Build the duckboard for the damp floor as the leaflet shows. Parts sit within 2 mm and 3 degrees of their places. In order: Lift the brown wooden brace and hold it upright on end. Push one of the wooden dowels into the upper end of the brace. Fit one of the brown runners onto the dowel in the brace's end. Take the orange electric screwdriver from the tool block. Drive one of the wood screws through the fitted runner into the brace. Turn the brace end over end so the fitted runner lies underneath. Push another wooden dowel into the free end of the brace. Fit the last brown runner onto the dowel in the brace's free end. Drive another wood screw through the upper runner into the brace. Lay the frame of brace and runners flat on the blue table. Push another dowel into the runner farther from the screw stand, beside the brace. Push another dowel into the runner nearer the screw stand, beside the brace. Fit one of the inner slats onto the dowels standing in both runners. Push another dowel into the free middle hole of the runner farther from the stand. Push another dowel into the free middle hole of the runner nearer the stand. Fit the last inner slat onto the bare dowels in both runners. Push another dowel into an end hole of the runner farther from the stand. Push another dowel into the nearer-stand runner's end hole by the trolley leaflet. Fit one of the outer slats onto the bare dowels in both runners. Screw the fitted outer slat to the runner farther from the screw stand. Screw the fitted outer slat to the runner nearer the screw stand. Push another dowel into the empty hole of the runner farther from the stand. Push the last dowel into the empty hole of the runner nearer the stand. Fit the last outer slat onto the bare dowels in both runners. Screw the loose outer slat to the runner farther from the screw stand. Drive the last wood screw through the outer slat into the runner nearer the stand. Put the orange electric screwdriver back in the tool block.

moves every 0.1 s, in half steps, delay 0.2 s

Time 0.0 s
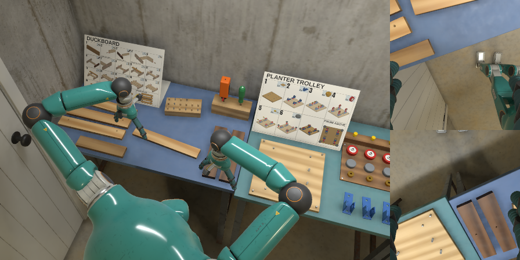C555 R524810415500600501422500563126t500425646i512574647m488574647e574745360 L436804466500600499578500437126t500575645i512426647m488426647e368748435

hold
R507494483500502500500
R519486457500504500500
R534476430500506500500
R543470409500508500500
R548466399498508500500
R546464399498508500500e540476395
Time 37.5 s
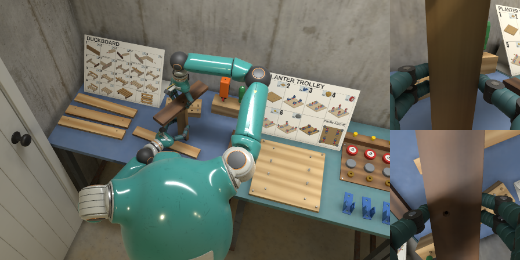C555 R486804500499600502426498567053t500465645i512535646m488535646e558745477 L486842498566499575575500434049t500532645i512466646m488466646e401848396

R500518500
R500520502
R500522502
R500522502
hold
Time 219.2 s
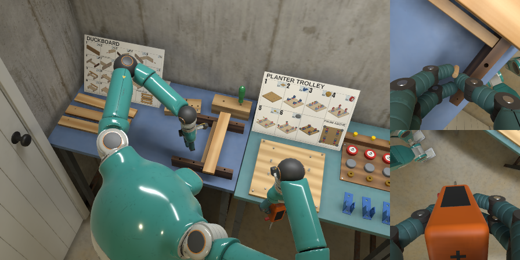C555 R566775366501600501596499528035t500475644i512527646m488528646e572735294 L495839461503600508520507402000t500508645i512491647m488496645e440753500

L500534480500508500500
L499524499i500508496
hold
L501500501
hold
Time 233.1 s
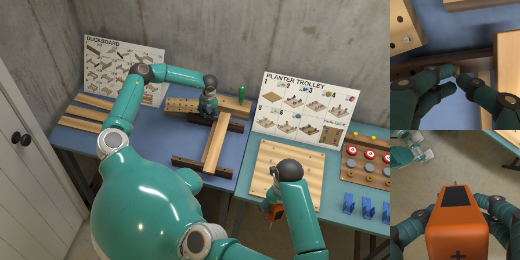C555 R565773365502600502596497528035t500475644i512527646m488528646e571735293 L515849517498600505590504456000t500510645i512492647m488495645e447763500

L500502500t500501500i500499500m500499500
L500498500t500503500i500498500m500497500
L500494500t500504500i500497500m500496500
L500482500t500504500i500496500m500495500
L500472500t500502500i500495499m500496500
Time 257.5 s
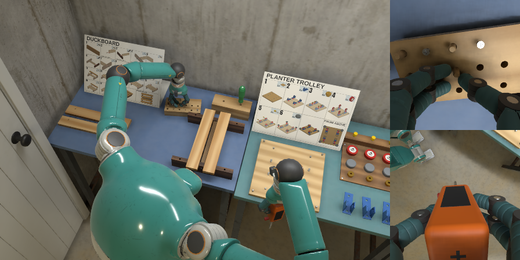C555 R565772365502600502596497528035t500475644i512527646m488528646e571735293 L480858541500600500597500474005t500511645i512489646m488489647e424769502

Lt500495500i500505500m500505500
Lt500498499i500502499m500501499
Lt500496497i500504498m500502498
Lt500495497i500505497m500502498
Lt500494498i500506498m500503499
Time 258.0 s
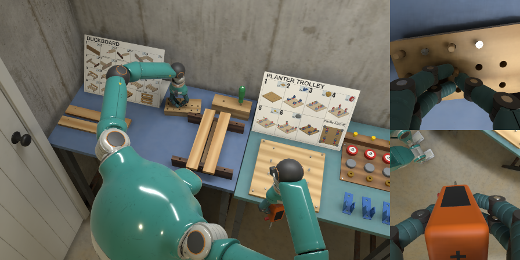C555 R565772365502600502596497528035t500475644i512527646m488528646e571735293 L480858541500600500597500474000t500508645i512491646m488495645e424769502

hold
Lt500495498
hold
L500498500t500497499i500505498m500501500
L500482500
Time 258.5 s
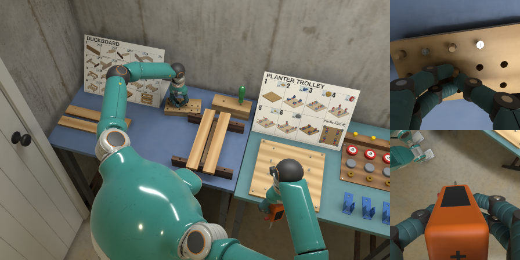C555 R565772365502600502596497528035t500475644i512527646m488528646e571735293 L480858541500600500597501474000t500507645i512491647m488496645e424769502

L500458500m500501500
L502430496500502500500t500498499i500504499m500499500e489460496
L507416486500506500500e488452495
L523432453500516500500
L541460419501528502500
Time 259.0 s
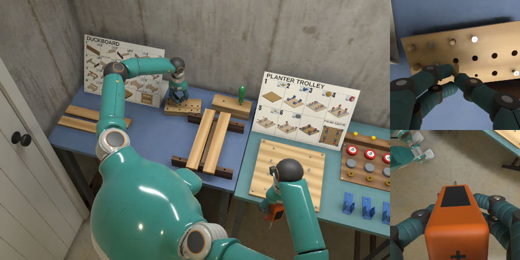C555 R565772365502600502596497528035t500475644i512527646m488528646e571735293 L481843539500600501596501471000t500508645i512490647m488496645e422761501

L549482401501536502500
L553494396501538502500
L553500393501538502500
L554500395501538502500e538492501
L553500396501538502500e547492499
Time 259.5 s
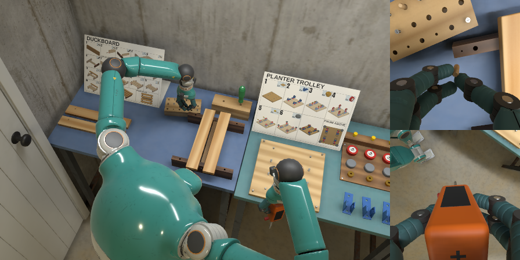C555 R565772365502600502596497528035t500475644i512527646m488528646e571735293 L494839512499600503581503441000t500508645i512490647m488495645e424757501

L551500394501538502500e552496499
L551502394501536502500e560500499
L551502394500536500500e567500495
L553500393500538500500
L554498395502538499500
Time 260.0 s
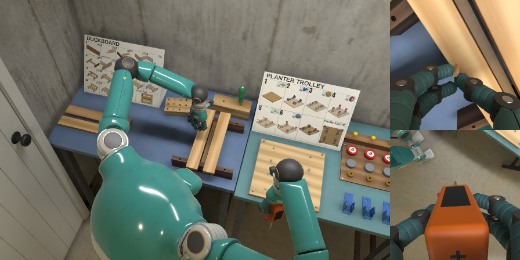C555 R565772365502600502596497528035t500475644i512527646m488528646e571735293 L508839484499600505556504417000t500508645i512490647m488495645e439756500

L551500394502538499500
L550500396503538500500
L551500394503538500500
L551502397502536499500e591502461
L546508407502532499500e582502458
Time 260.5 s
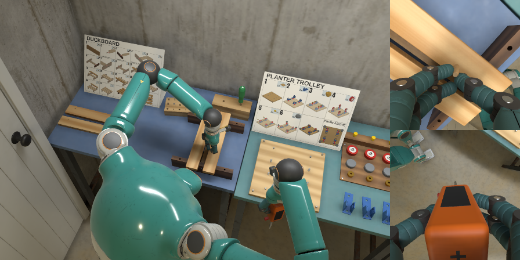C555 R565772365502600502596497528035t500475644i512527646m488528646e571735293 L522839455501600507523507403000t500508645i512490647m488495645e462757494

L538516422500528500500
L523526453500516500500
L507534483499506498500
L500524500
hold
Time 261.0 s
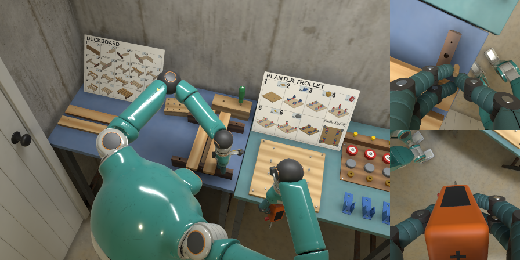C555 R565772365502600502596497528035t500475644i512527646m488528646e571735293 L529845442503600507507507400000t500508645i512490647m488495645e477760486

hold
hold
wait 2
L500498500
hold
hold
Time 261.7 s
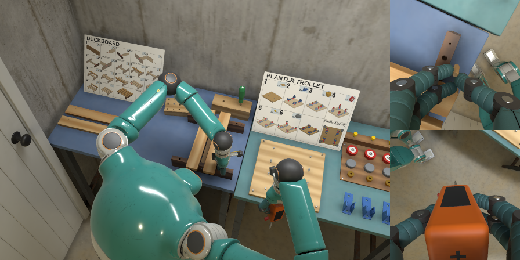C555 R565772365502600502596497528035t500475644i512527646m488528646e571735293 L529845442503600507507507400000t500508645i512490647m488495645e476761487

hold
L505502515
L508506528
L507510526502500499500
L504512517
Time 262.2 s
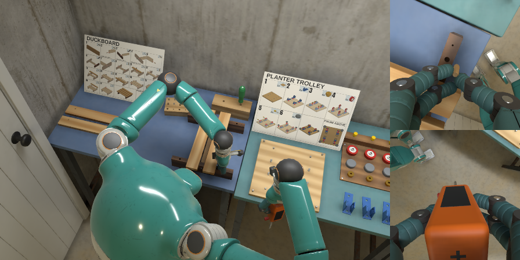C555 R565772365502600502596497528035t500475644i512527646m488528646e571735293 L530846444503600507507507400000t500508645i512490647m488495645e475761487

L504514507
L501512502
L500508500
hold
hold
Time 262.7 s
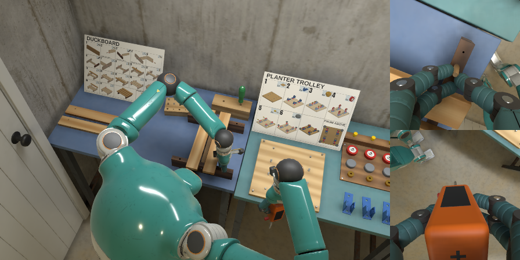C555 R565772365502600502596497528035t500475644i512527646m488528646e571735293 L530849447504600508507508401000t500508645i512491647m488495645e475763488

L500502500i500505498
L500506500t500499499i500503498
Lt500499500i500501500
L500502500t500501500i500499500m500499500
L501498502t500502500i500498500m500497500
L501494502t500504500i500496500m500496500
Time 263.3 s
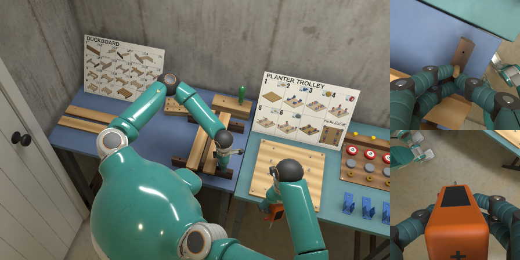C555 R565772365502600502596497528035t500475644i512527646m488528646e571735293 L530849447504600508507508401000t500508645i512490647m488495645e475764488

L500482500t500505500i500495500m500495500
L500472500t500506500m500494501
L500472500t500504500i500498500m500494501
L500476503498500501500t500502500
L506484516491500505500
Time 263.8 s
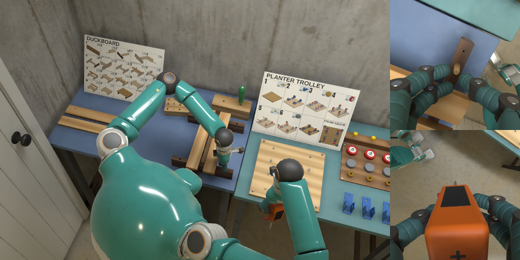C555 R565772365502600502596497528035t500475644i512527646m488528646e571735293 L530844447504600508507508401012t500515646i512485647m488488646e474761488

L512494529485500507500
L508508525487500506500
L504514510
L500516500
L499516498
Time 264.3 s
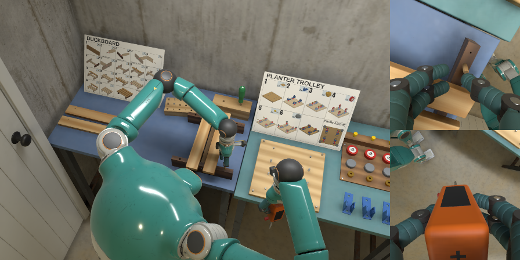C555 R565772365502600502596497528035t500475644i512527646m488528646e571735293 L532844451500600499507499400013t500516645i512485647m488486646e472763490

L499520498
L500526500
L498532501
L498536504
L500538506t500503502
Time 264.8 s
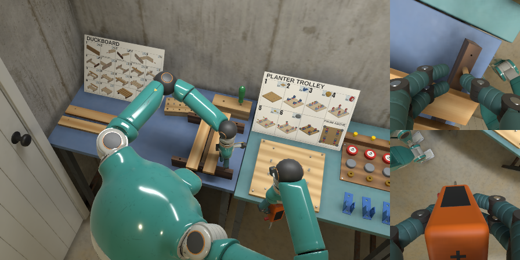C555 R565772364502600502596497528035t500475644i512527646m488528646e571735293 L532847450500600499506499400011t500514644i512485647m488486646e472765489

L498538507504498502500t500504503
L498538510t500506504
L499540511t500507505
Lt500509506
hold
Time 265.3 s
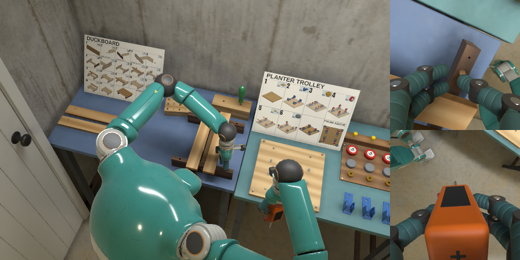C555 R565772364502600502596497528035t500475644i512527646m488528646e571735293 L532850449501600498506498400008t500511642i512485647m488486646e473767489

Lt500511507
Lt500512507
L499530511t500513507
L499502511t500513507
L496472514504496502500t500514507e496472501
L484446533503488500500
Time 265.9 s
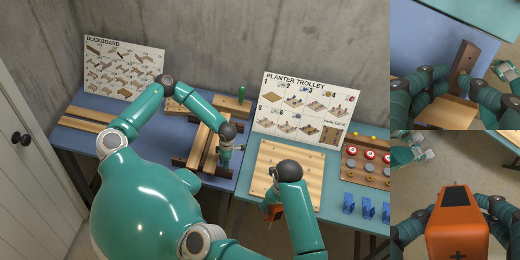C555 R565772364502600502596497528035t500475644i512527646m488528646e571735293 L532850450500600498507498400010t500513644i512485647m488486646e473766490

L469434559503478500500t500499499
L453460583501470502500t500492496
L445492601500464500500t500492496
L443508611500460500500
L443506611500460500500
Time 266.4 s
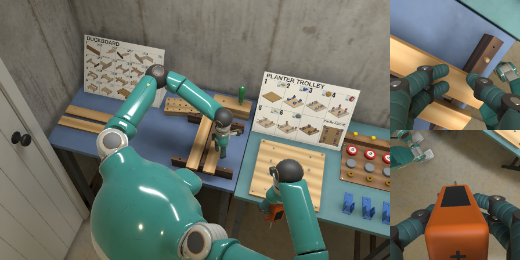C555 R565772364503600502596497528035t500475644i512527646m488528646e571735292 L523839468500600500528500404015t500518647i512485647m488486646e457759496

L441506609500460500500e424494516
L443506608500462500500
L443506608501462502500
L443508611501460502500
L444506609500460500500
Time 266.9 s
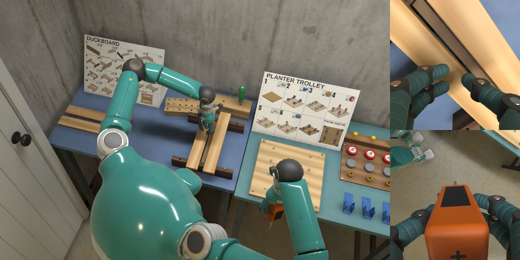C555 R565772364503600502596497528035t500475644i512527646m488528646e571735292 L508840497500600500561500421014t500516646i512485647m488486646e437758501

L443506608500462500500
L443506608500462500500
L443506608500462500500e479504500
L443506608501460502500
L446506605501462502500
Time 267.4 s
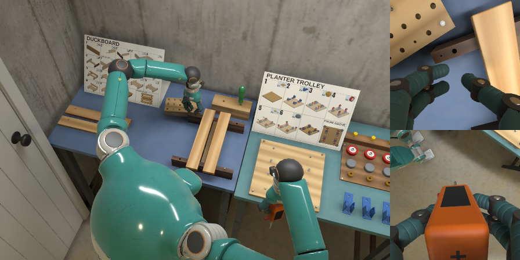C555 R565772365502600502596497528035t500475644i512527646m488528646e571735292 L494841524500600500583500445014t500516646i512485647m488486646e426760501

L448516596500466500500
L456524581500472500500
L474534546501482502500
L492538515
L501526502
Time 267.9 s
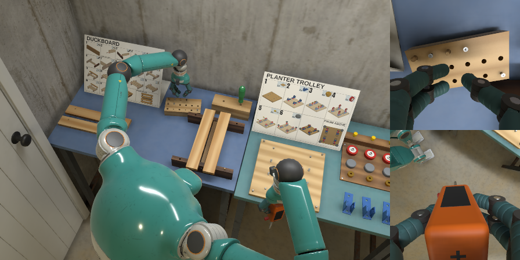C555 R565772365502600502596497528035t500475644i512527646m488528646e571735293 L481846549500600499596500473014t500516646i512485647m488486646e428766502

L502510499
hold
hold
L499516498
L496528498
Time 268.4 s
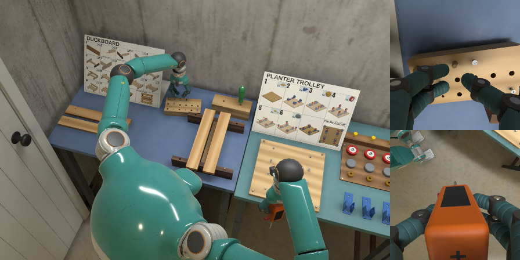C555 R565772365502600502596497528035t500475644i512527646m488528646e571735293 L481850549499600500597501474014t500516646i512485647m488486646e428767502

L496532498
L497526500
L499524498
L500520500
L500512500
